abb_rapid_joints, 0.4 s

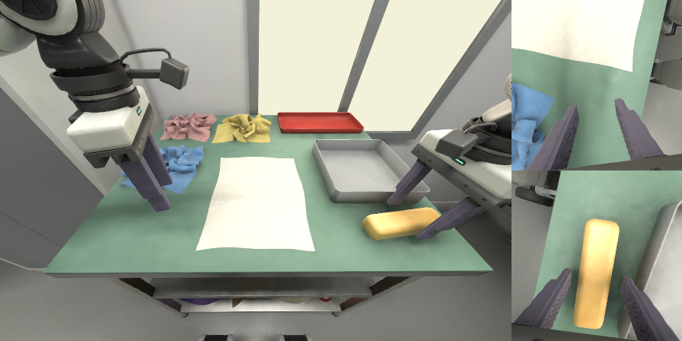R joints 112 74 -95 123 104 -100 -48, 350 -321 46, 0 0 -100, 99 14 0, 70. L joints 112 46 -84 116 114 -102 1, 360 174 112, 0 0 -100, -96 -29 0, 52. Torso joints 202. Base. Head 0 43. Camera 153 0 357, 73 0 -68, 0 -100 0
T_ROB_R: MoveAbsJ [112.4,74.4,-94.9,123.2,104.5,-100.5,-47.9], vmax, fine, tool0;
T_ROB_R: g_MoveTo 70.0;
T_ROB_L: MoveAbsJ [112.3,45.7,-83.6,116.1,114.4,-102.4,0.7], vmax, fine, tool0;
T_ROB_L: g_MoveTo 51.6;
Set_torso [202.5];
Set_base [0.0,0.0,0.0];
Set_head [0.0,42.9];

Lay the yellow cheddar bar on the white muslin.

T_ROB_R: MoveAbsJ [109.7,75.3,-96.0,124.6,101.7,-97.8,-48.1], vmax, fine, tool0;
T_ROB_L: MoveAbsJ [111.0,53.0,-80.6,121.8,115.0,-104.9,-13.9], vmax, fine, tool0;
T_ROB_L: g_MoveTo 46.6;
